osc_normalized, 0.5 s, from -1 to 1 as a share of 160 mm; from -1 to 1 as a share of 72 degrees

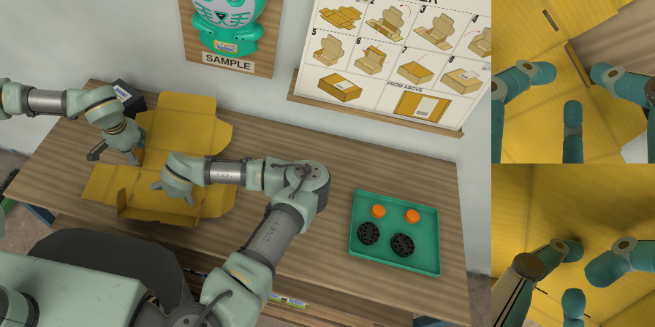R 449 -20 17, 29 26 -92, -95 16 -25, 10, tips 0 2 145, 16 10 108, -16 10 108. L 491 109 97, 17 1 -98, -6 100 0, 34, tips 0 25 146, 22 -12 147, -22 -13 147. Base. Camera 13 -274 884, 54 7 -84, 19 -98 4

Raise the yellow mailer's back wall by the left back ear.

[0.000, 0.000, 0.000, 0.000, 0.000, 0.000, 0.67, 0.000, 0.000, 0.000, 0.000, 0.000, 0.000, 0.000, 0.000, 0.000, 0.000, -0.008, -0.146, 0.000, 0.000, 0.000, 1.00, 0.000, -0.042, -0.021, -0.053, 0.031, -0.032, 0.054, 0.032, -0.030, 0.000, 0.000, 0.000]
